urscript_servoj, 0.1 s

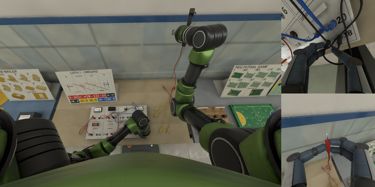R joints -1 31 137 19 -105 94, 624 -231 571, 83 -35 -43, -30 -94 19, 6, tips 0 -12 128, 12 11 131, -12 11 131. L joints -51 -16 114 30 -100 116, 205 17 73, -5 31 -95, -57 -79 -22, 16, tips 0 17 146, 12 -18 147, -12 -14 146. Torso joints 716. Base. Head 0 62. Camera 96 -1 904, 47 0 -88, 0 -100 0
servoj([-0.0102, 0.5334, 2.3844, 0.3396, -1.8287, 1.6397]) # right
rq_move(243) # right
set_thumb([0.000, -0.012, 0.128]) # right
set_index([0.012, 0.011, 0.131]) # right
set_middle([-0.012, 0.011, 0.131]) # right
servoj([-0.8855, -0.2724, 1.9910, 0.5188, -1.7488, 2.0189]) # left
rq_move(223) # left
set_thumb([0.000, 0.017, 0.146]) # left
set_index([0.012, -0.018, 0.147]) # left
set_middle([-0.012, -0.014, 0.146]) # left
set_torso([0.716])
set_base([0.000, 0.000, 0.0000])
set_head([-0.0003, 1.0821])

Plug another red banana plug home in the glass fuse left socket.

servoj([-0.1201, 0.5892, 2.2722, 0.3381, -1.8274, 1.7758]) # right
rq_move(255) # right
set_thumb([0.000, -0.007, 0.126]) # right
set_index([0.012, 0.007, 0.129]) # right
set_middle([-0.012, 0.005, 0.128]) # right
servoj([-0.8845, -0.2714, 2.0000, 0.5213, -1.7575, 2.0233]) # left
rq_move(213) # left
set_thumb([0.000, 0.018, 0.146]) # left
set_index([0.012, -0.017, 0.147]) # left
set_middle([-0.012, -0.021, 0.147]) # left
set_base([0.000, 0.000, -0.0002])
